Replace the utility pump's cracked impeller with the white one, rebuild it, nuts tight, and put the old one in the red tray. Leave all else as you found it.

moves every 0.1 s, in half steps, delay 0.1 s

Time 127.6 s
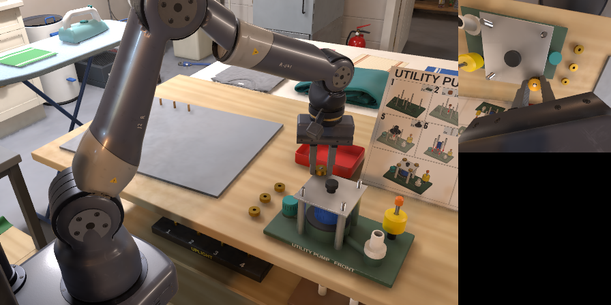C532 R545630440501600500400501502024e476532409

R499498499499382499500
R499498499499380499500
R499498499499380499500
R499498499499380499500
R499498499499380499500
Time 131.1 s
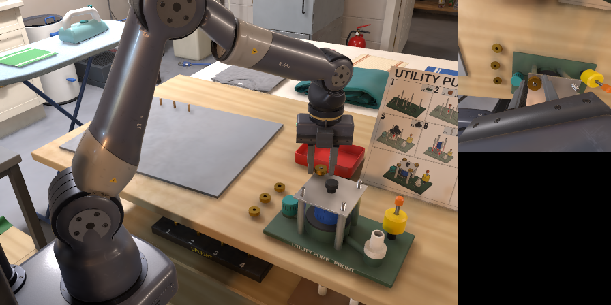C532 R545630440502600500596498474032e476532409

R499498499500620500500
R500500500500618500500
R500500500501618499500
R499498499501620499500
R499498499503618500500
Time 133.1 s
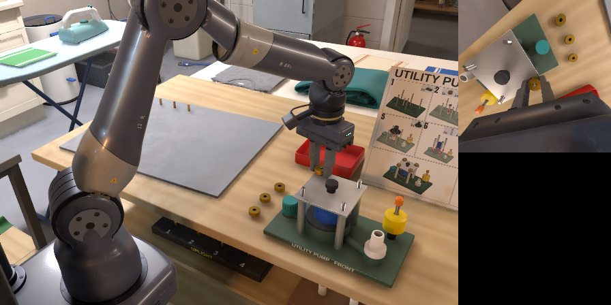C532 R545630440501600500433501574024e476532409

R499498499500450500500
R499498499499400499500
R499498499499380499500
R499498499500382500500
R499498499499382499500
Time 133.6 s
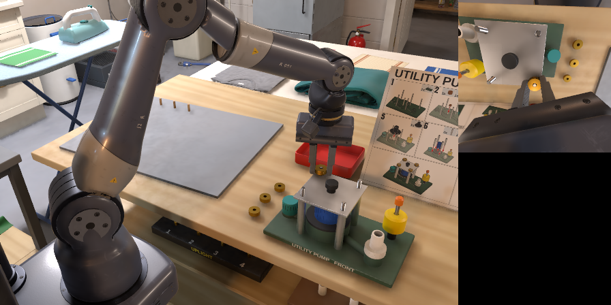C532 R545630440501600500401501513024e476532409

R499498499499380499500
R499498499499380499500
R499498499499382499500
R499498499499380499500
R499498499499380499500
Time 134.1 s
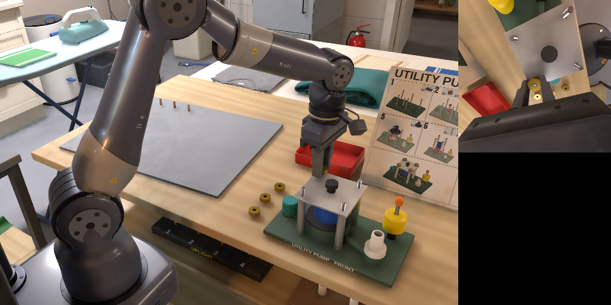C532 R545630440501600500445501416024e476532409

R499498499499382499500
R499498499499382499500
R499498499497380500500
R499498499497382500500
R499498499499380499500
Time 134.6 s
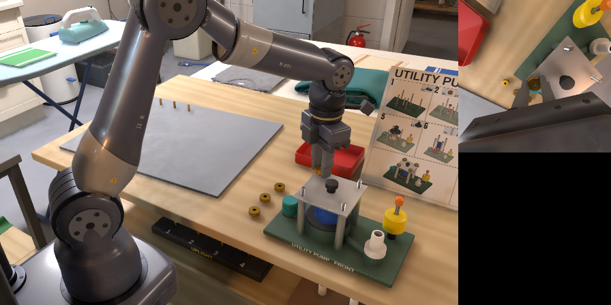C532 R545630440501600501551500414024e476532409

R499498499499378499500
R499498499499378499500
R499498499499380499500
R499498499499382499500
R499498499499380499500
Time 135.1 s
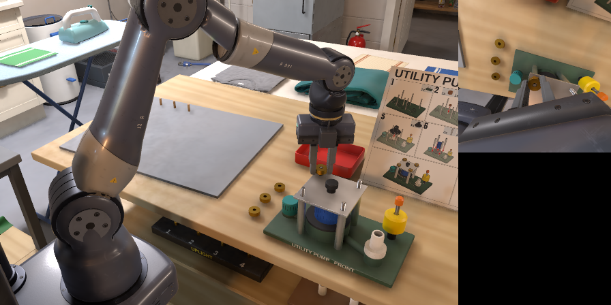C532 R545630440501600501600499509024e476532409

R500498497499380499500
R500498497499380499500
R500498497500380497500
R499498499500384497500
R499498499500402497500
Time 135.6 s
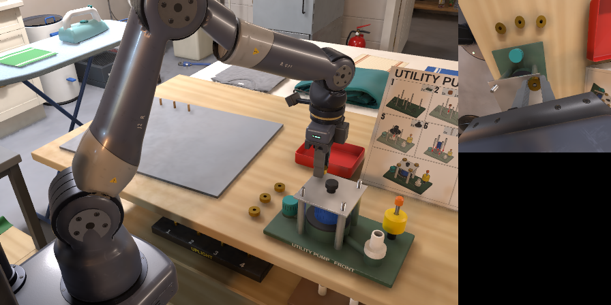C532 R545630440500600500536499593024e476532409

R499498499500424497510
R499498499499458499508
hold
R500498500501498499500
R500500500501508499500
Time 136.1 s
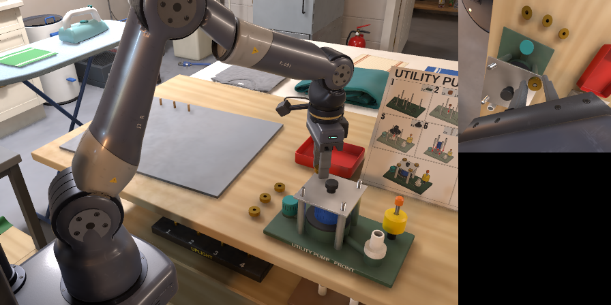C532 R544630440501600500491500600032e476532409

R500500497500550500500
R499500499500594500500
R500498500500616500500
R500498500501620499500
R499498499501620499500
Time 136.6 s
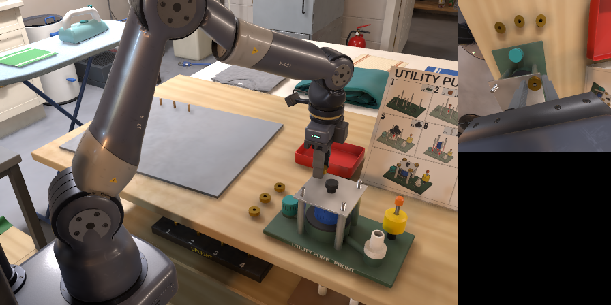C532 R545630440501600500556499583032e476532409

R499498499501620501500
R499500499501620501500
R500500500500620500500
R499498499501620499500
R499498499501618499500
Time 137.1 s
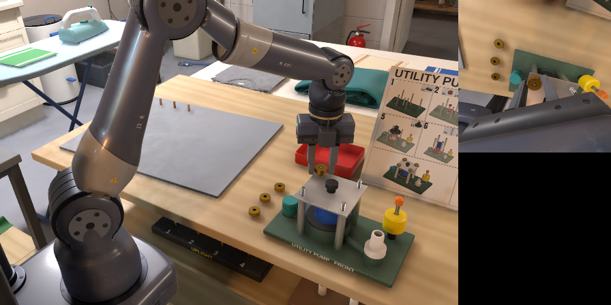C532 R545630440501600500599499485032e476532409

R499500499501618501500
R500500500501620501500
R500500500500620500500
R499498499500618500500
R499498499501620499500
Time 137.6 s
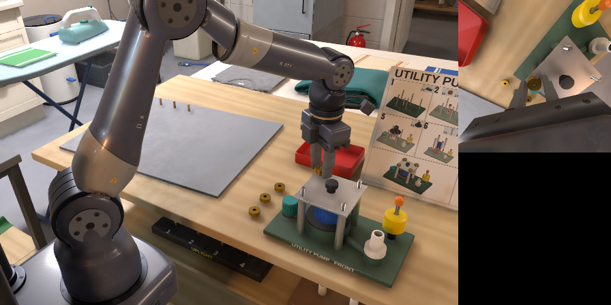C532 R545630440501600500529499404032e476532409

R499498499501620499500
R500500500503620500500
R500500500501620501500
R499500499500618500500
R499498499500618500500
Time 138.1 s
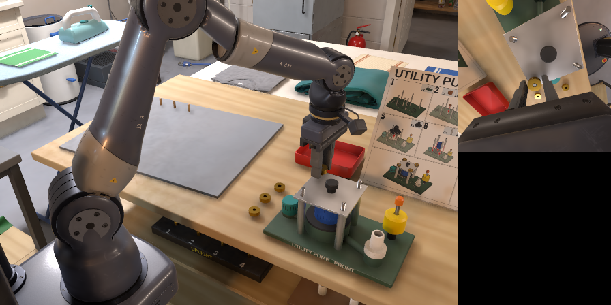C532 R545630440501600500427501432032e476532409

R499498499501620499500
R500498500501620499500
R499500501500618500500
R499500499501616501500
R499500499501600499500
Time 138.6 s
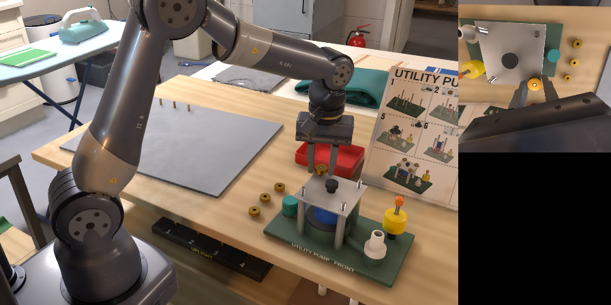C532 R545630440501600500407501536032e476532409

R499498499501574499468
R500498500500540500500
hold
R500500500500502500500
hold
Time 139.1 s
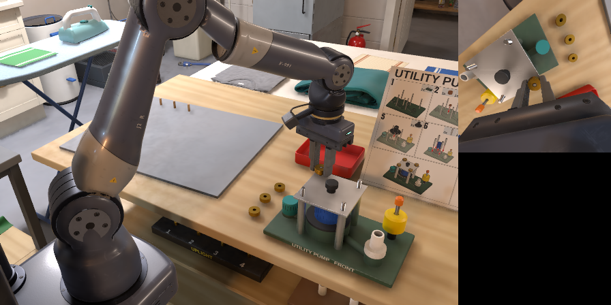C532 R545630440501600500433501574024e476532409

hold
R499500499500450500500
R499500499500402500500
R499500499500388500500
R499500499499386499500
R499500499499382499500
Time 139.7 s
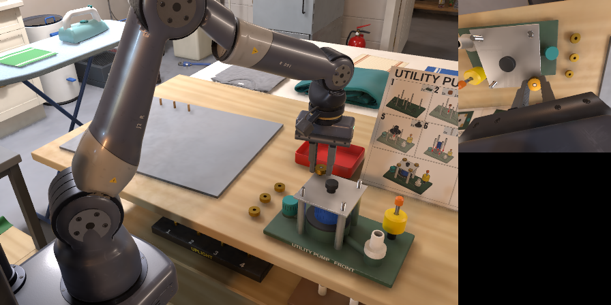C532 R545630440501600500404501527024e476532409

R499500499499386499500
R499500499499384499500
R499500499499386499500
R499500499499386499500
R499498499499384499500
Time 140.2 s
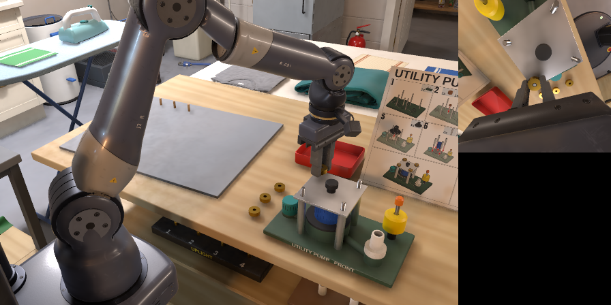C532 R545630440501600501432501427024e476532409

R499498499499386499500
R499498499499384499500
R499498499499384499500
R499498499499382499500
R499498499499384499500
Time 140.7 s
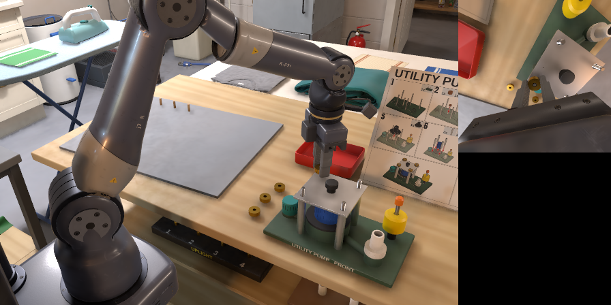C532 R545630440501600501533500406024e476532409

R499498499499386499500
R499498499499384499500
R499498499499386499500
R499498499499386499500
R499498499499386499500
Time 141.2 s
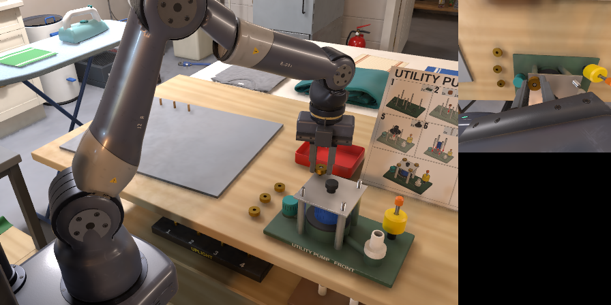C532 R545630440500600501599500485024e476532409

R499498499500384497500
R499498499500384497500
R499498499500386497500
R499498499500384497500
R499498499499384499500
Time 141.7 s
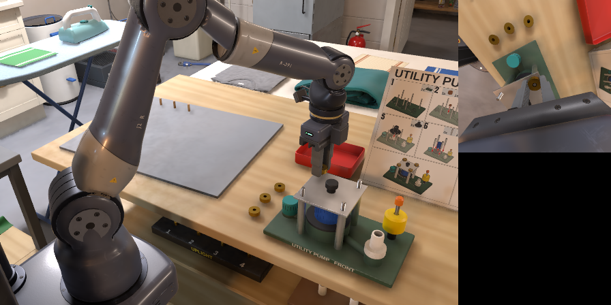C532 R545630440501600500560499580024e476532409

R500498500500392500500
R500494500500432500500
R500492497500476500500
R499492499
hold
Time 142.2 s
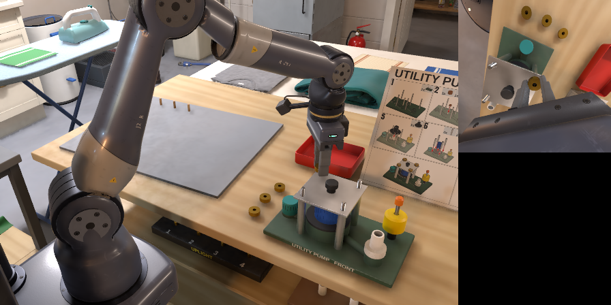C532 R545629440501600500490500600024e475531409

hold
hold
R499486499
R500472500500504500500
R499458504500526500500
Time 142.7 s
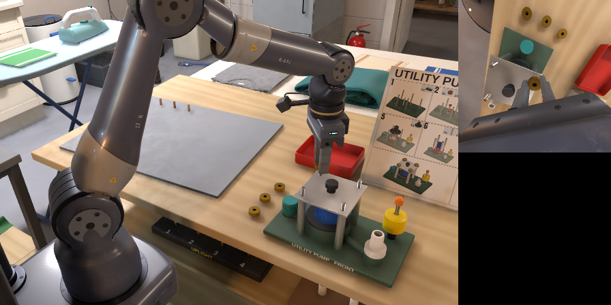C532 R545626440501600500491500600024e475531409

R498456511500552500500
R494470527500576500500
R492492541500594500500
R492514550500604500500
R492528550501608501500
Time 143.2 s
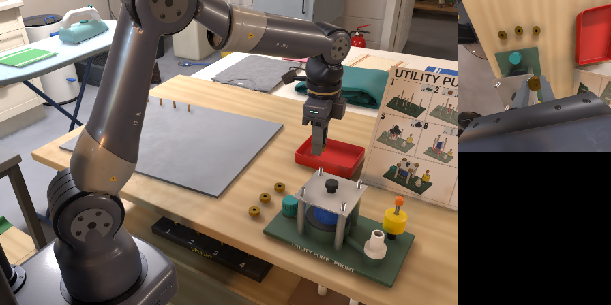C532 R543620447502600500552500585024e473530410

R492540544503612500500
R494546536501610499500
R494550530500612500500
R494554527501614501500
R494554524501612499500
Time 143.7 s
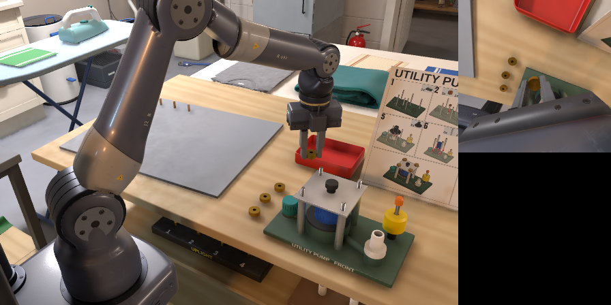C532 R542632458501600500600499498024e477535417

R494554524501612499500
R494554524501612499500
R495554520503610500500
R496556516503612500500
R498556514500608500500
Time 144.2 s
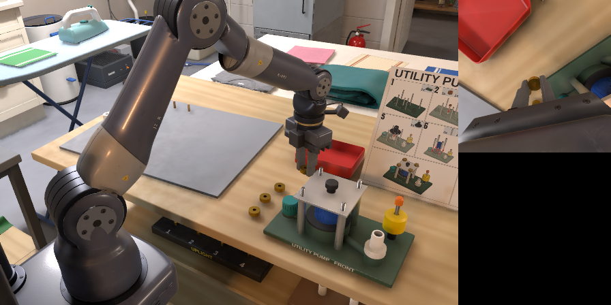C532 R541647464501600500548500412024e482540424

R496550510500586500500
R499542504501558499500
R499530499501530499500
R499522499
hold
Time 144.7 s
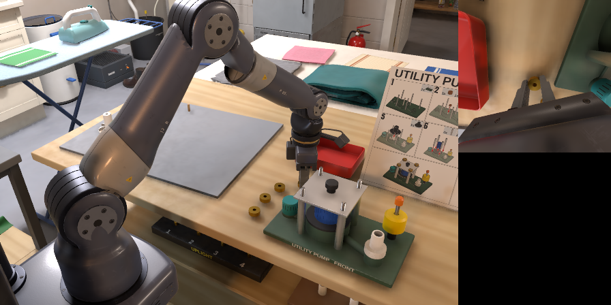C532 R540659466502600500492500400024e487546428

R499502499
hold
hold
R499504499500500500516
hold
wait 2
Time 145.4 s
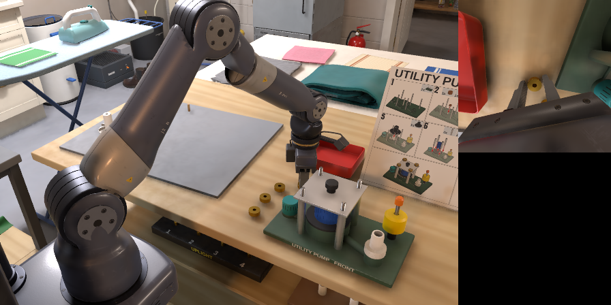C532 R540661466502600500492500400039e487547429

hold
hold
R499484499
R500460497500498500500
R501432493500486500500
R502408483500466500500
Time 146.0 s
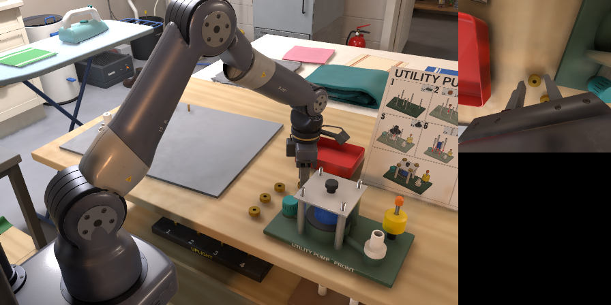C532 R540655466502600500494500400040e486545428

R504394472500452500500
R507392460499448501500
R508400450499448501506
R509412437500450500500
R512426424500450500500
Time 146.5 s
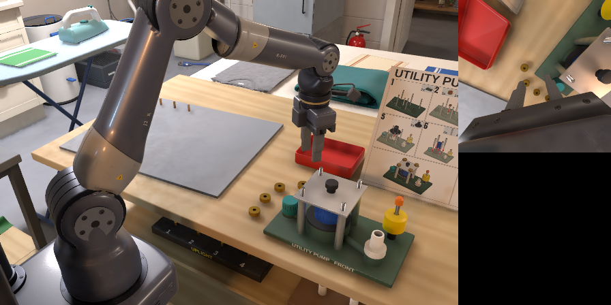C532 R542628456502600500537500407045e477534417

R515442407499450501500
R516460403499452501500
R514470405497454500500
R514484417499458499500
R509504440500468500500
